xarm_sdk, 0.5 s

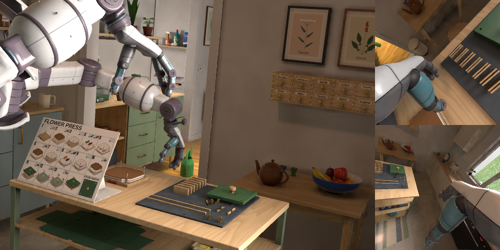R 392 -513 533, 1 -1 -100, 100 0 1, 119, tips 21 -14 152, 30 130 154, 6 130 155. L 743 285 100, -43 -17 -89, -74 -49 45, 76, tips 21 -12 153, 34 -109 154, 9 -108 154. Base. Camera 68 -1783 687, 34 92 -18, 94 -33 8
right.set_servo_cartesian([392.1, -513.3, 533.0, 179.5, 0.7, 90.0])
right.set_gripper_position(850)
right.move_thumb(21.3, -13.6, 151.9)
right.move_index(29.9, 129.6, 153.6)
right.move_middle(5.8, 130.3, 154.5)
left.set_servo_cartesian([742.5, 285.1, 99.9, 153.2, 4.9, -58.9])
left.set_gripper_position(543)
left.move_thumb(21.2, -12.0, 153.1)
left.move_index(33.5, -108.5, 154.5)
left.move_middle(9.1, -108.3, 154.2)
base.move(0.0, 0.0, 0.0)

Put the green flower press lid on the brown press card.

right.set_servo_cartesian([392.6, -514.1, 532.3, 179.5, 0.5, 90.0])
right.move_thumb(21.2, -13.5, 151.9)
right.move_index(30.0, 129.5, 153.6)
right.move_middle(5.7, 130.2, 154.5)
left.set_servo_cartesian([825.3, 189.3, 110.6, 163.6, 2.8, -71.3])
left.set_gripper_position(308)
left.move_thumb(21.2, -26.3, 153.1)
left.move_index(33.5, -90.8, 154.5)
left.move_middle(9.1, -91.7, 154.3)
base.move(0.0, 0.1, 0.0)
